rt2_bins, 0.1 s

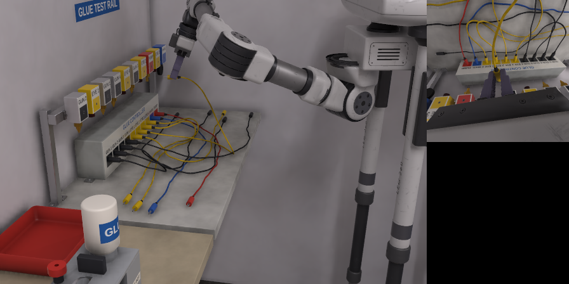R 712 -218 219, 36 1 -93, 0 100 1, 12. Base. Camera 588 1285 573, 1 -93 -36, -100 0 -1

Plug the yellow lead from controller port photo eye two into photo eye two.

0 136 121 128 129 128 118 254 128 128 128
